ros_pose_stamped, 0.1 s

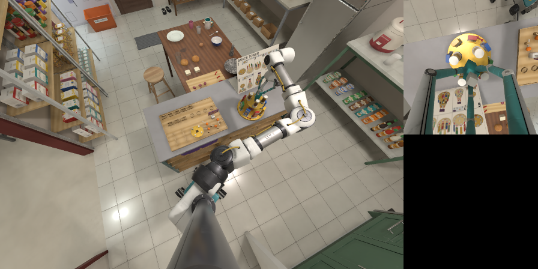R 120 -838 231, 3 1 -100, 92 40 3, 30, tips 0 -19 198, 18 10 199, -21 12 199. Base. Head -50 68. Camera 21 -58 1042, 24 -28 -93, -76 -65 0
pose: {position: {x: 0.1203, y: -0.8383, z: 0.2311}, orientation: {x: 0.547, y: 0.837, z: 0.014, w: 0.008}}
gripper: {position: 0.0296}
thumb: {thumb_x: 0.0000, thumb_y: -0.0186, thumb_z: 0.1979}
index: {index_x: 0.0182, index_y: 0.0097, index_z: 0.1993}
middle: {middle_x: -0.0212, middle_y: 0.0119, middle_z: 0.1993}
base: {forward: 0.0000, left: 0.0000, turn_left: 0.000}
head: {pan: -0.865, tilt: 1.186}

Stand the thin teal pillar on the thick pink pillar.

pose: {position: {x: 0.1197, y: -0.8390, z: 0.2299}, orientation: {x: 0.549, y: 0.835, z: 0.016, w: 0.008}}
gripper: {position: 0.0142}
thumb: {thumb_x: 0.0000, thumb_y: -0.0165, thumb_z: 0.1973}
index: {index_x: 0.0003, index_y: 0.0076, index_z: 0.1943}
middle: {middle_x: -0.0033, middle_y: 0.0077, middle_z: 0.1943}
base: {forward: 0.0000, left: 0.0001, turn_left: 0.000}
head: {pan: -0.864, tilt: 1.186}
